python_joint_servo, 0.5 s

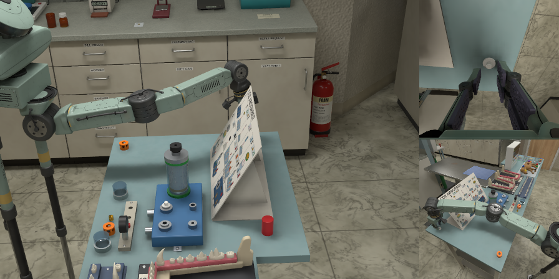R joints -7 98 -87 39 -95 85 -154, 907 334 55, 24 8 -97, -34 94 0, 28. Torso joints 612. Base. Camera 1231 -1505 1090, -23 83 -50, 97 24 -3
arm.servo_j([-0.128, 1.706, -1.513, 0.673, -1.650, 1.479, -2.680])
arm.gripper.move(0.028)
torso.move(0.612)
base.move(0.000, 0.000, 0.000)

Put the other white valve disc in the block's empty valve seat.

arm.servo_j([-0.145, 1.672, -1.526, 0.637, -1.660, 1.443, -2.696])
